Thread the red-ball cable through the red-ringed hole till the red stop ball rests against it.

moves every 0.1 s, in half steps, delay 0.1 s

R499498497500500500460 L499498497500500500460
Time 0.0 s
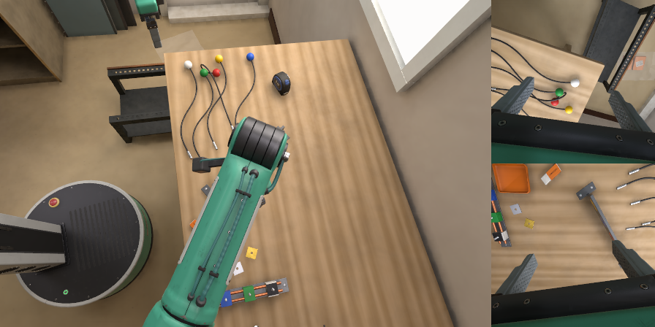C570 R514650291500600500469500595110e472606208 L449659405500600500470500595110e361616433

R504506500503504502460 L509502489500494500460
R513518506507508507460 L524508477500484500460
R520530510512512512460 L538514465500474500460
R525534513514516516460 L550518458500466500462
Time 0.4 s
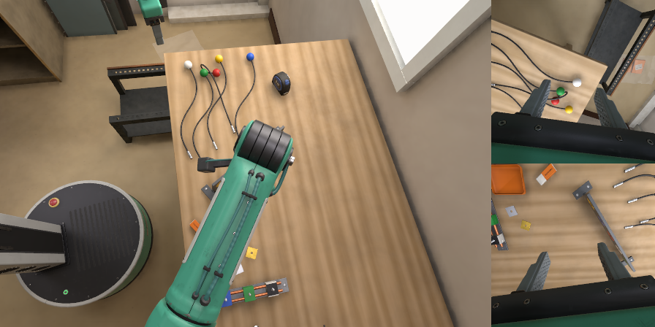C570 R516654293496600505474494596050e473609209 L454661401500600499459500591043e367616431

R528538515516518517478 L553518455501464498500
R528538515517518515500 L553518455501464498500
R526538516517518515500 L552518454500464500500
R526538516517518515500 L552518454500464500500e565500467
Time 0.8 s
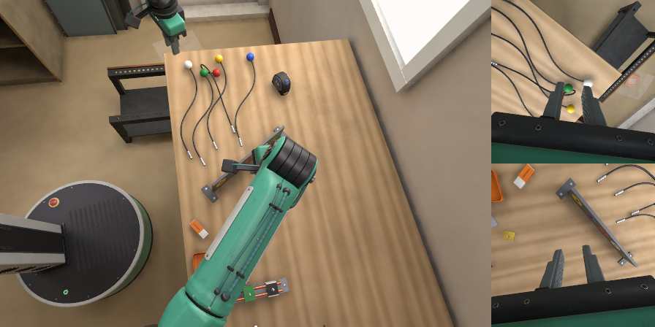C570 R523662296485597518489481597028e474617213 L466666392500600500436500577026e379618426

R527540517517518515500 L552520454501464498500
R527538517517518515500 L552518454501464498500
R525540517516518517500 L552520454500464500500
R522540518516518517500 L553520455500464500500
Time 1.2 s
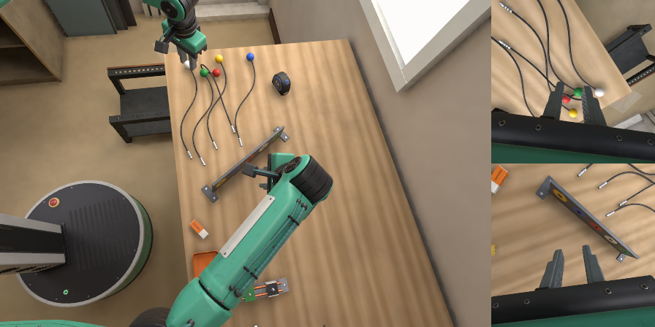C570 R529671300477592531505469595028e474625218 L477670382499600500418500557026e392618419

R519540519517520515500 L553520455501464498500
R515538518517520515500 L552520454501464498500
R512538519517518515500 L552522454501464498500
R509538520517518515500 L551524456501464498500
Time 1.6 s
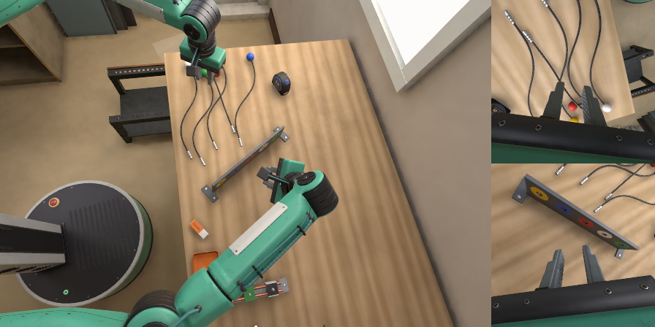C570 R533680304471584545522460589028e473632224 L489675373499600500406499533026e403621409

R505540519516518517500e492526532 L547528461501464498500e548512449
R502538520516518517500e490528531 L541532464499464497500e541512452
R498536522517518515500 L535536470498464499500
R494536522517518515500 L530540474500464500500
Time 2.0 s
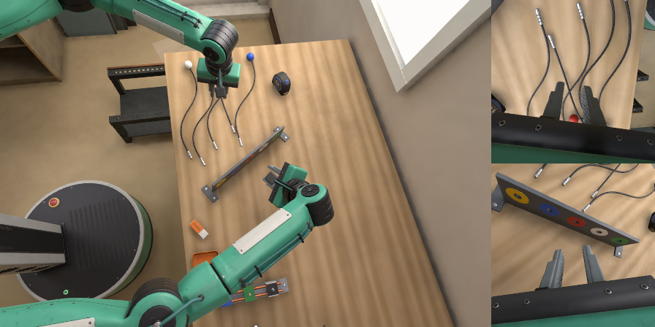C570 R534690310469573561541453578028e472639228 L499684365499600499400499503026e412624400

R492536521516518517500 L525544478501464498500
R489536521516518517500 L521548480501464498500
R485536521517518515500 L516552486501464498500
R482534522517520515500 L509554489501464498500
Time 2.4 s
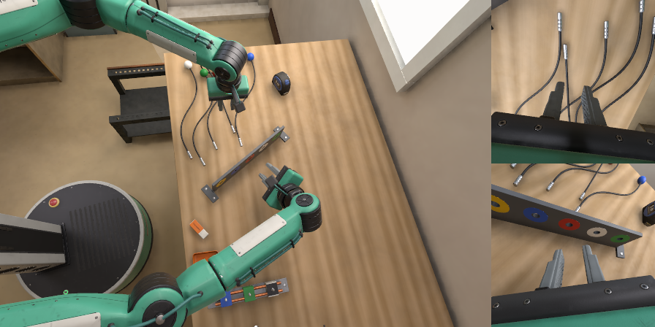C570 R533697314469563571554450568028e469648228 L504693361499600500402499480026e417630393

R482530517513516513500 L504548493501468498500
R484522514510512511500 L501538498500476500500
R488512509506508506500 L498524499498486499500
Le504504493
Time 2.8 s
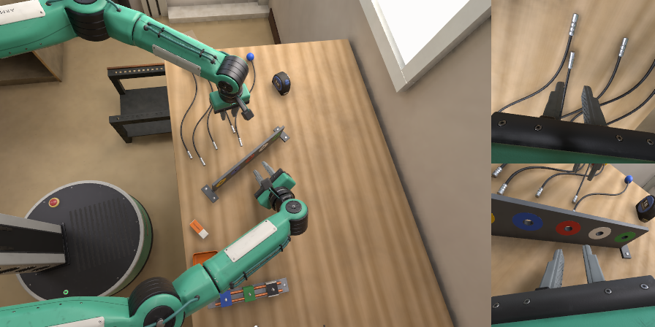C570 R530703317472555579564450558028e467655225 L504702360499600500408499462026e417635391

R496496500502500501500
hold
hold
hold
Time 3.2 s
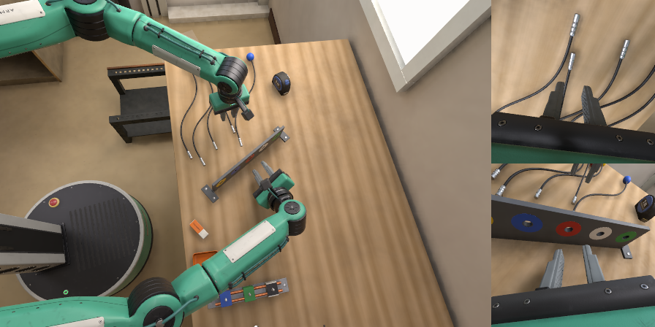C570 R530703317471554579565450558028e467655226 L504702360500600500408500462026e417634391

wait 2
R492496498 L496496500
hold
R494496499
R496496500
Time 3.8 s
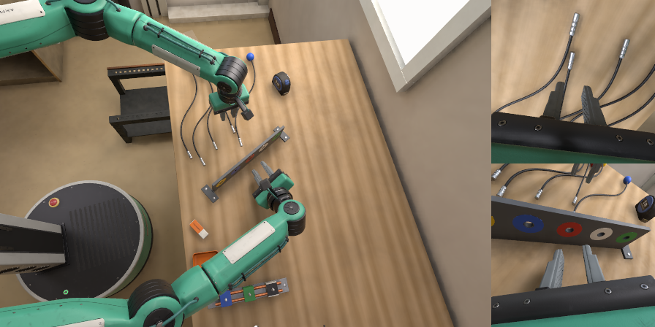C570 R529703317471554579565450558028e467656225 L504702360500600500408500462026e417634392

hold
hold
L498514503500502500500
L498536508500506500500
L498546508500506500500
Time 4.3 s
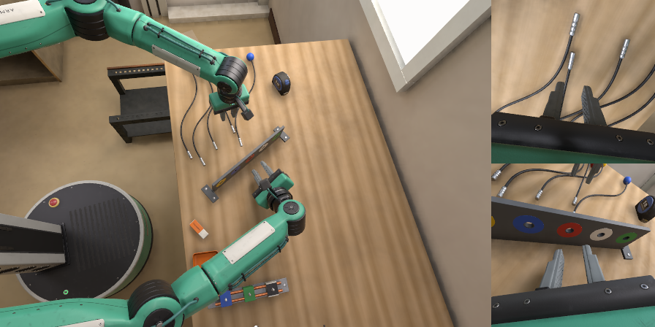C570 R529703317471554579565450558028e467656224 L504704361500600500407500463026e417636391

L499540506501504498500
L498528503
L497520501500502500500
L500510493
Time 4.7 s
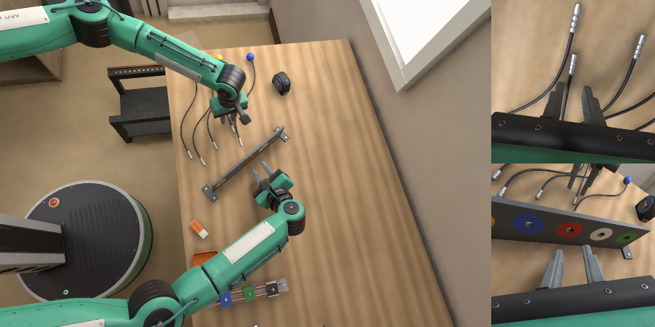C570 R529703317471554579565450558028e467656224 L504713362500600500406500465026e417640390

L503502483
L505498477
L506498475
L503498483e512496481
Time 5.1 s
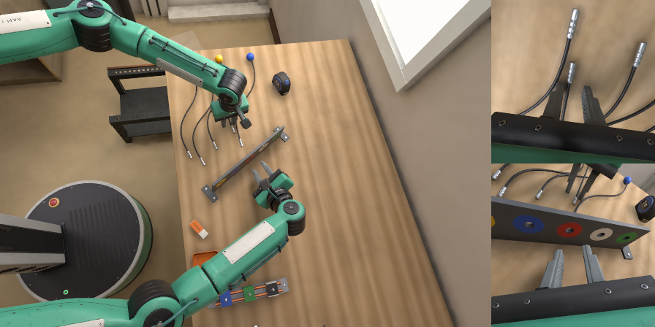C570 R529703317471554579565450558028e467656224 L505714358500600500406500466026e419640387

hold
hold
L497498501500500500474
hold
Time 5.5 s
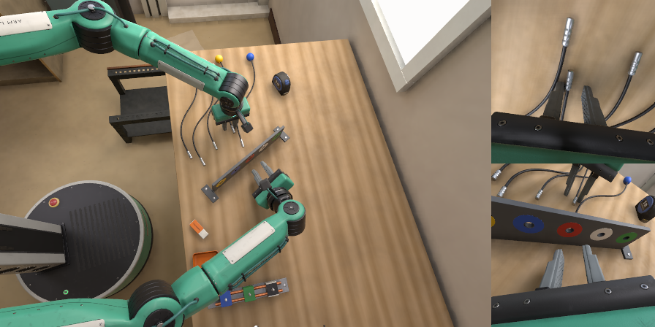C570 R529703317471554579565450558028e467656224 L506714357500600500406500466026e419639387

L498498499
hold
hold
hold
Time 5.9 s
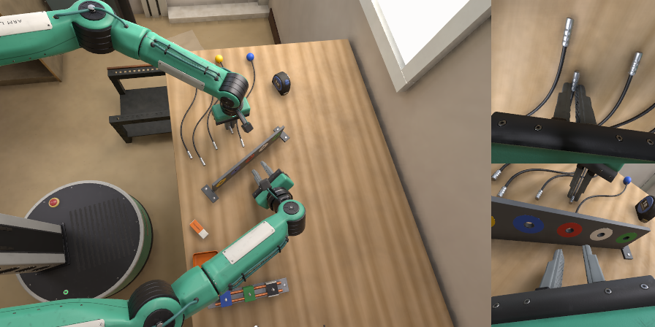C570 R529703317471554579565450558028e467656224 L506714357499600500406499466008e419639386

L499478494500492500500
L500458488500486500500
L501446475501480498500
L502450459500474500500
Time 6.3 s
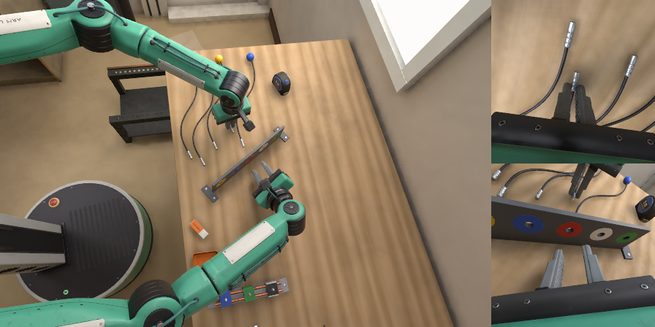C570 R530703317471554579565450558028e467656224 L506708355500600500409500460008e420637386

L503462441500472500500
L505478430500472500500
L510492431500476500500e527498449
L513500440500478500500e527502444
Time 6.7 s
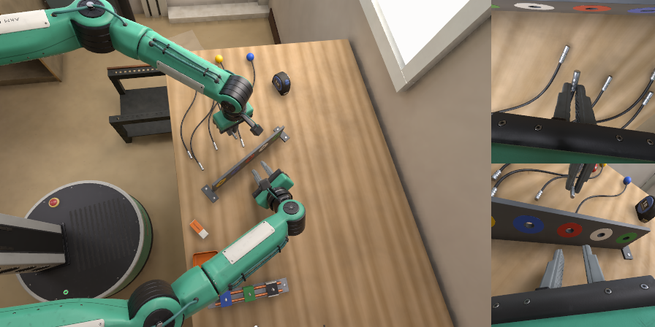C570 R529703317471554579565450558028e467656224 L508702343500600500419500442008e424635379

L513502456500484500500e520504452
L508502472501490498500
L503500488
L499500494498498499500
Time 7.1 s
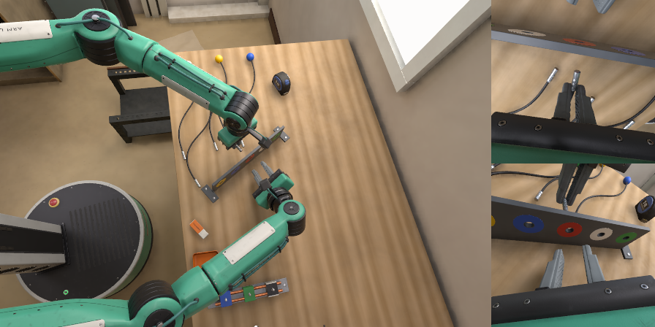C570 R530703317471554579565450558028e467656224 L511703334500600500425500434008e427635373

hold
hold
hold
hold
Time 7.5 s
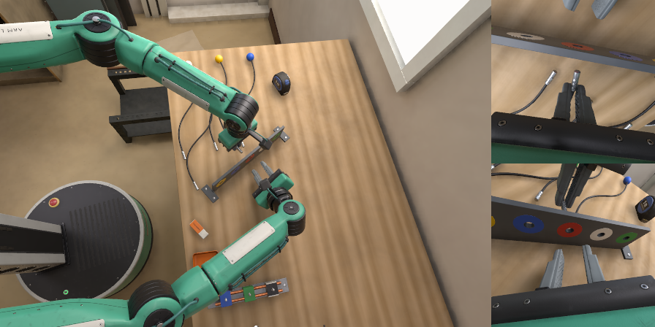C570 R530703317471554579565450558028e467656224 L511703334500600499425500434008e427635373

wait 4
R493498503 L503498499
R490498508 L508498495
R487500510500502500500 L512498491
R485500512 L513498490
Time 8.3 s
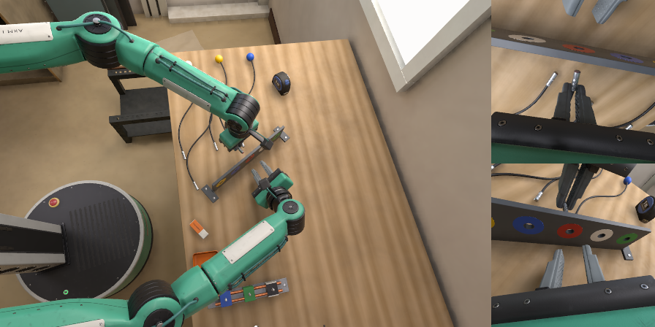C570 R529703318471554579565450558028e467656224 L512703334500600499425499433008e428635370

R485500512 L513498487
R485500512e498498508 L512496484
R485500512498502499500e501498506 L513496482
R488498512e499500506 L513496482
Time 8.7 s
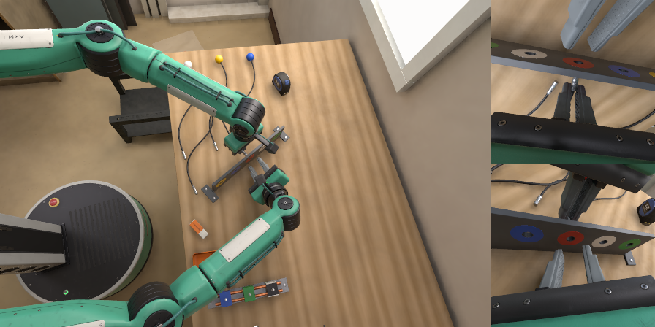C570 R526704321472554579565450557028e467657223 L516703331500600499425499433008e430635364

R489500510e498500511 L510498483
R490500508 L507498488
L503498495
hold
